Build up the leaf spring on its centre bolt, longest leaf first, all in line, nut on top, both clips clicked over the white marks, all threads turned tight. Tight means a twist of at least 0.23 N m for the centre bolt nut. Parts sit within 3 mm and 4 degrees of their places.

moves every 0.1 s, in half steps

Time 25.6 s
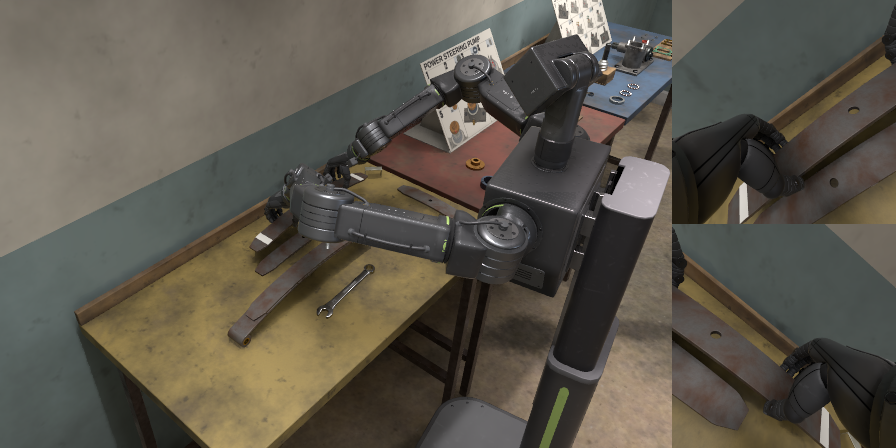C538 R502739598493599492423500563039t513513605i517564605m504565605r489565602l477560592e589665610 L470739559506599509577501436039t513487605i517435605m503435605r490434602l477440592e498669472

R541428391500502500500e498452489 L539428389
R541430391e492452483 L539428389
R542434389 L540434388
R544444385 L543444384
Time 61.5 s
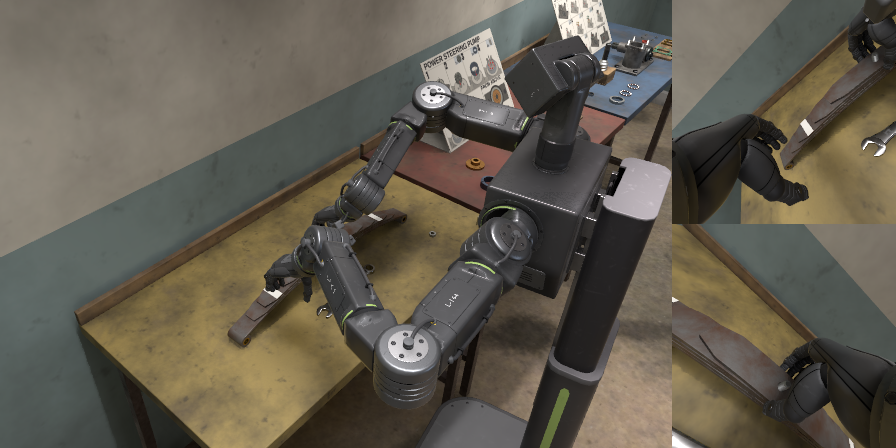C538 R496735532499600499425500566042t514512605i517567606m503566606r489566602l477561592e557667575 L479720475500600500580500440058t513496605i518425605m503425605r489425602l477424592e528677392

Rt500499500i500502500m500502500r500502500l500503500
Rt500498500i500502500m500502500r500503500l500503500
Rt500494500i500505500m500505500r500505500l500507500
R503496502t500492500i500509500m500509500r500508500l501510501
R502492501t499494500i500506500m501506500r500505500
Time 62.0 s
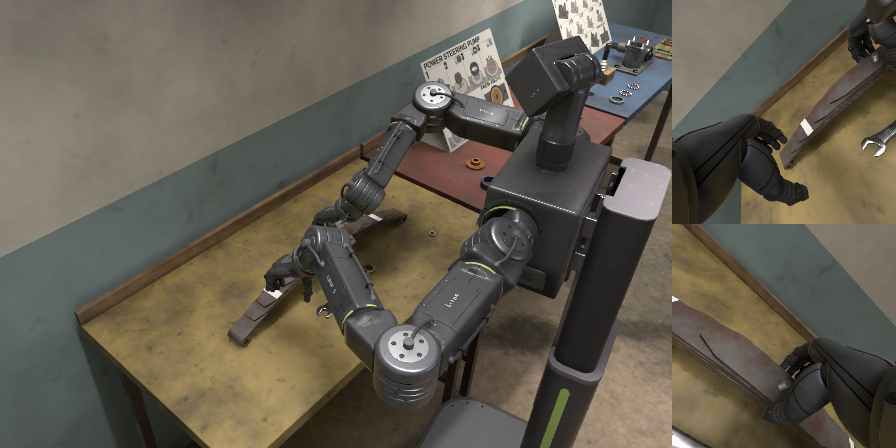C538 R496735532499600499425500566053t514506605i517573606m503572606r489572602l477570592e557667575 L480720475500600500580500440058t513496605i518425605m503425605r489425602l477424592e528677392

R502476501t499498500i501501500m501502500l500506499
R503458499e504470498
R504444501t500501500e507454497
R504440501l500501500e508450496
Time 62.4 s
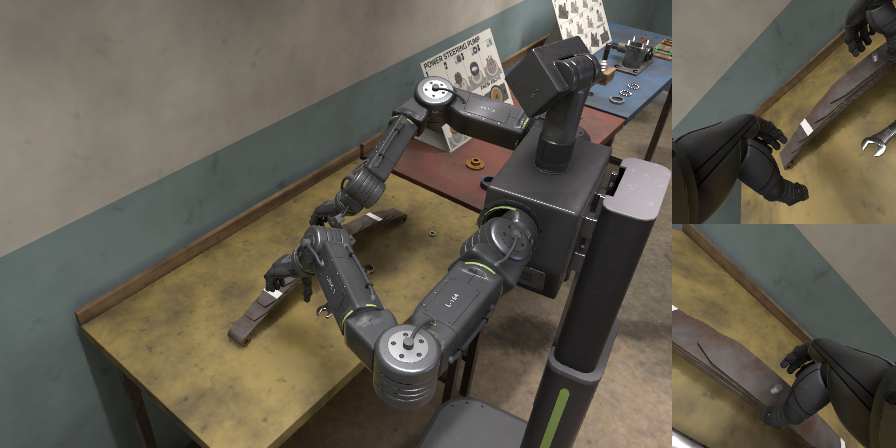C538 R496729532499600499425500566057t513504605i518574606m504574606r489574602l477576591e558663575 L479720475500600500580500440058t513496605i518425605m503425605r489425602l477424592e528677392

R503454499
hold
R502490501
hold
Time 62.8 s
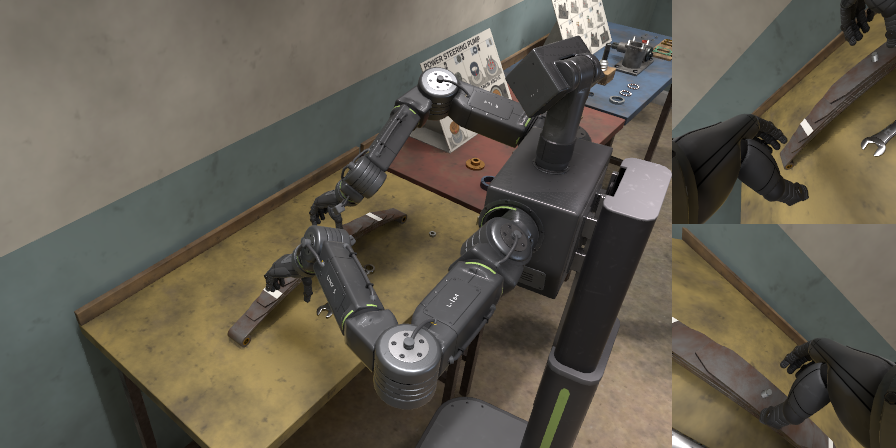C538 R496724532499600499425500566057t513505605i518574606m504574606r489574602l477576591e559659575 L480720475500600500580500440058t513496605i518425605m503425605r489425602l477424592e528677392

hold
hold
R518506517499500502500e508490513
R534514532498502503500e520474525
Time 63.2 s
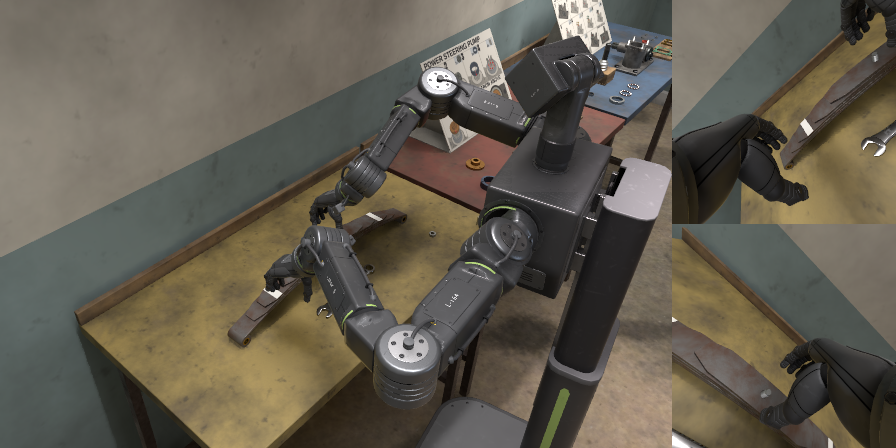C538 R496724532499600499425500566057t513505605i518574606m504574606r489574602l477576591e559658576 L479720475500600500580500440058t513496605i518425605m503425605r489425602l477424592e528677392

R549520549495504504500e528458530
R554524557495506504500e532452531
R548528551495506504500e528458523
R535532538e516480515
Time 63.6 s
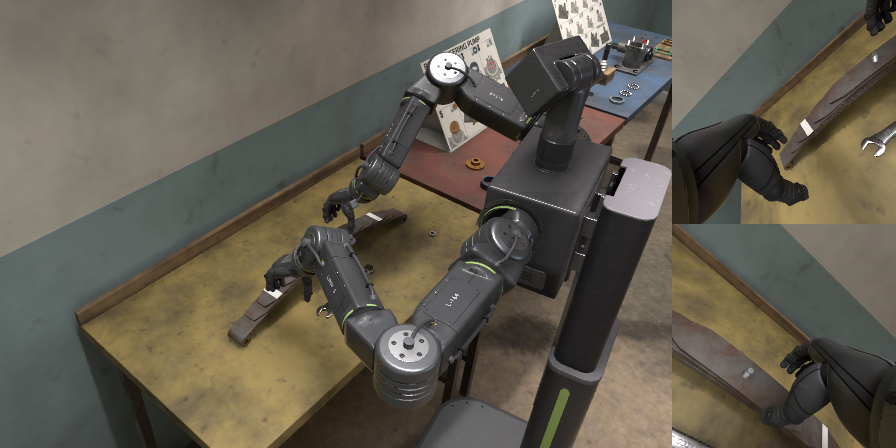C538 R504728541496600496426500568057t513505605i518574606m504574606r489574602l477576591e564651581 L480720476500600500580500440058t513496605i518425605m503425605r489425602l477424592e528677392

R523534520e504500508
R511534509t500502500i500499500m500497500r501498500l500497500e494514501
R505526503t500504500i500496500m500495500r501495500l500495500
R503516502m500495500l500495500
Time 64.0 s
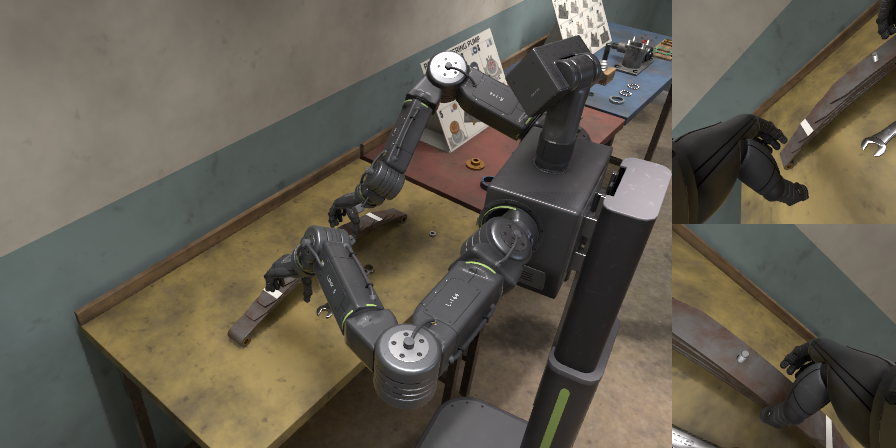C538 R506733543496600495427500568055t513505605i518573606m504573606r489573602l477574592e565652582 L479720475500600500580500440058t513496605i518425605m503425605r489425602l477424592e528677392

Rt500504500i500496500m500494500r500495500l500495500
Rt500504500i500496500m500494500r500495500l500495500
Rt500504500i500496500m500494500r500495500l500495500
Rt500504500i500495500m500499499r500495500l500495500
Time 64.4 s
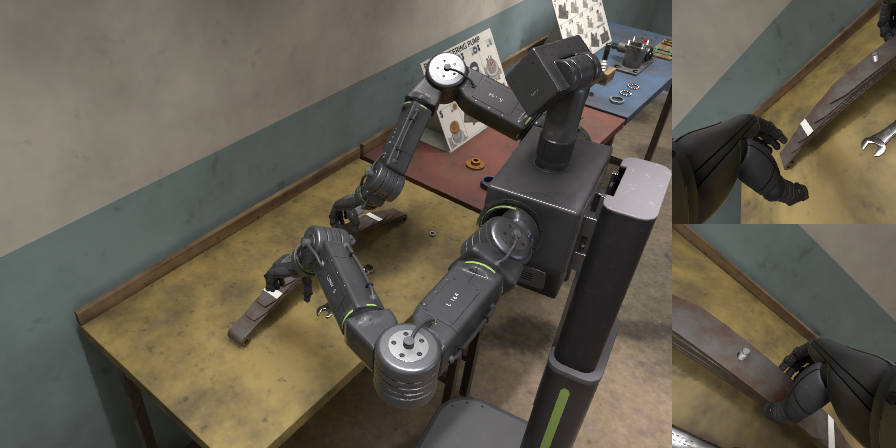C538 R506735543496600496427500568044t513510605i518567606m504567606r490566602l477566592e564652582 L480720475500600500580500440058t513496605i518425605m503425605r489425602l477424592e528677392

Rt500499500i500495500r500499500l500495500
Rt500501500i500499500m500498499l500497500
R501498503500492500500t500508499i500497499m500496499r500499499
R498498503500486500500t500509499i500496499
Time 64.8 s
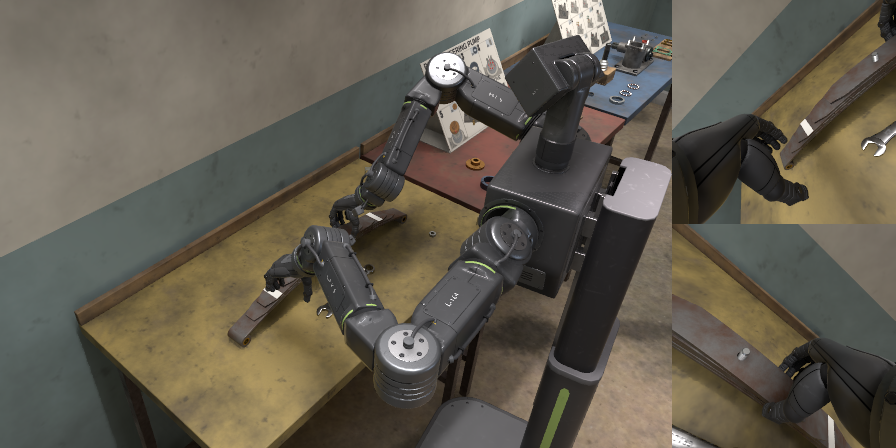C538 R506735543496600496426500567043t513511605i518566606m504566605r490565602l477562592e564652582 L479720475500600500580500440058t513496605i518425605m503425605r489425602l477424592e528677392

Rt500502500i500499500m500499500r500499500
R499496504499492502500t500498500i500501500m500502500r500501501l500501500
Rt500497500i500502500m500503500r500502501l500502500
Rt500497500i500502500m500504500r500503500l500503500
